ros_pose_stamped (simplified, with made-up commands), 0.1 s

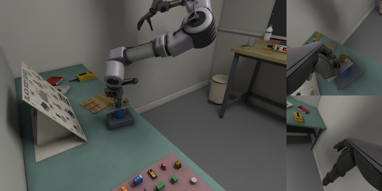R 402 -424 293, 0 0 -100, 100 0 0, 96, tips 15 -12 123, 26 105 124, 5 106 125, -16 106 122, -40 102 103. L 314 452 115, 0 0 -100, -51 86 0, 22, tips 15 -26 124, 22 -63 126, 5 -64 126, -12 -43 56, -28 -40 51. Base. Camera 14 1092 564, 23 -83 -51, -97 -26 -2
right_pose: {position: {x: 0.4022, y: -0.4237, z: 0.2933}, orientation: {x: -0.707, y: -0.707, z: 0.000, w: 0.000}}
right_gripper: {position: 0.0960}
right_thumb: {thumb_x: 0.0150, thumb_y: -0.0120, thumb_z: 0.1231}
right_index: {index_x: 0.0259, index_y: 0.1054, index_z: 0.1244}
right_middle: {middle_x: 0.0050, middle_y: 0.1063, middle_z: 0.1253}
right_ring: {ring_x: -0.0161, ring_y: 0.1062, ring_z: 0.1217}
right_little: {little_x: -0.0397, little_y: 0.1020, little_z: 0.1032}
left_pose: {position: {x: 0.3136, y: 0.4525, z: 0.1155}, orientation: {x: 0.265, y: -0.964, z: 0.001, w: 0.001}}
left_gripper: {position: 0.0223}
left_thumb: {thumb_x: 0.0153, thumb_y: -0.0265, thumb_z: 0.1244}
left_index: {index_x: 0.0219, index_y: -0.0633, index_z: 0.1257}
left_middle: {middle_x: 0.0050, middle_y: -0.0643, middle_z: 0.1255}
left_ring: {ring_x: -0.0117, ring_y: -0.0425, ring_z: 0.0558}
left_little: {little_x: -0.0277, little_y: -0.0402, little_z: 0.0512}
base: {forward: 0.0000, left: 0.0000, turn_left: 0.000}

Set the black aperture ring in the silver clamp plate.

right_pose: {position: {x: 0.4022, y: -0.4237, z: 0.2934}, orientation: {x: -0.707, y: -0.707, z: 0.000, w: 0.000}}
left_pose: {position: {x: 0.3133, y: 0.4526, z: 0.1143}, orientation: {x: 0.265, y: -0.964, z: 0.000, w: 0.002}}
left_gripper: {position: 0.0235}
left_thumb: {thumb_x: 0.0153, thumb_y: -0.0256, thumb_z: 0.1243}
left_index: {index_x: 0.0219, index_y: -0.0644, index_z: 0.1255}
left_middle: {middle_x: 0.0050, middle_y: -0.0652, middle_z: 0.1253}
left_ring: {ring_x: -0.0116, ring_y: -0.0420, ring_z: 0.0559}
left_little: {little_x: -0.0275, little_y: -0.0403, little_z: 0.0511}
base: {forward: 0.0001, left: 0.0000, turn_left: 0.000}
